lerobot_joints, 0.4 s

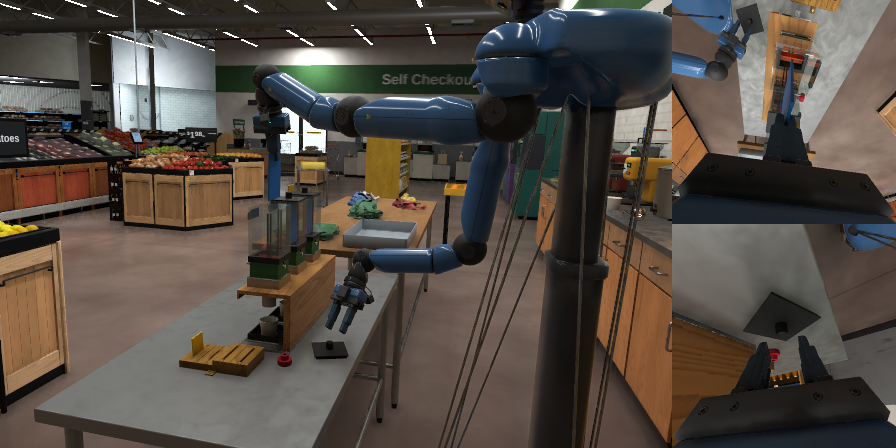R joints 5 0 84 38 -74 -80, 479 -123 72, 24 57 -79, -92 39 0, 40. L joints -26 83 32 17 -107 -59, 682 -143 565, 1 -31 -95, 100 -1 1, 3. Torso joints 737. Base. Camera 156 1254 634, 23 -96 -18, -97 -24 3
{"right_j1.pos": 5.5, "right_j2.pos": -0.3, "right_j3.pos": 84.2, "right_j4.pos": 37.7, "right_j5.pos": -74.5, "right_j6.pos": -80.0, "right_grip.pos": 43, "left_j1.pos": -25.6, "left_j2.pos": 83.1, "left_j3.pos": 32.4, "left_j4.pos": 16.8, "left_j5.pos": -106.5, "left_j6.pos": -58.8, "left_grip.pos": 3, "t1.pos": 736.8, "forward.pos": 0.0, "left.pos": 0.0, "turn_left.pos": 0.0}

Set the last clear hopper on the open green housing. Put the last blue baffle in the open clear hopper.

{"right_j1.pos": 5.5, "right_j2.pos": -0.3, "right_j3.pos": 84.2, "right_j4.pos": 37.7, "right_j5.pos": -74.5, "right_j6.pos": -80.0, "right_grip.pos": 43, "left_j1.pos": -26.1, "left_j2.pos": 82.3, "left_j3.pos": 32.4, "left_j4.pos": 16.5, "left_j5.pos": -106.1, "left_j6.pos": -58.9, "left_grip.pos": 0, "t1.pos": 736.9, "forward.pos": 0.1, "left.pos": -0.1, "turn_left.pos": 0.0}
